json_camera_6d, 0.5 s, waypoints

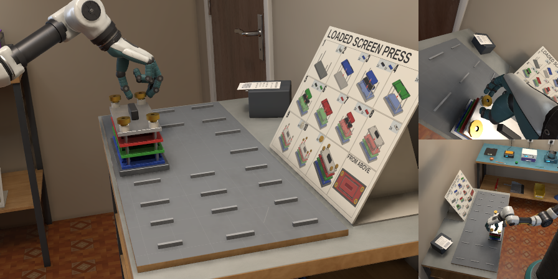R -164 -111 1418, 6 95 32, 95 -15 27, 32, tips 15 23 124, 23 71 125, 6 71 125, -10 41 66, -21 40 59. Base. Camera 1327, -7 -95 -32
{"arm": {"position": [-0.164, -0.111, 1.418], "rotation": [-0.301, -0.286, 0.910, 0.952, -0.152, 0.267], "gripper": 0.032, "thumb": [0.015, 0.023, 0.124], "index": [0.023, 0.071, 0.125], "middle": [0.006, 0.071, 0.125], "ring": [-0.010, 0.041, 0.066], "little": [-0.021, 0.040, 0.059]}, "base": [0.000, 0.000, 0.000]}

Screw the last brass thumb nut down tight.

{"arm": {"position": [-0.165, -0.111, 1.418], "rotation": [-0.297, -0.286, 0.911, 0.953, -0.151, 0.264], "gripper": 0.019, "thumb": [0.015, 0.032, 0.124], "index": [0.023, 0.066, 0.125], "middle": [0.006, 0.066, 0.125], "ring": [-0.010, 0.041, 0.066], "little": [-0.022, 0.040, 0.059]}, "base": [0.000, 0.000, -0.001]}
